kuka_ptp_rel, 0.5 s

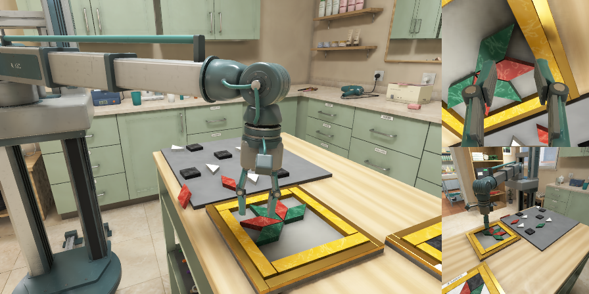R joints -40 87 195 202 -4 -88 65, 713 534 70, 3 -6 -100, -43 -90 5, 42. Torso joints 671. Base. Camera 1094 316 346, -88 34 -33, 37 93 -3

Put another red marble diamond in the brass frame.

PTP_REL {A1 -1.19, A2 0.16, A3 -17.5, A4 -17.5, A5 -3.92, A6 1.56, A7 -18.62}
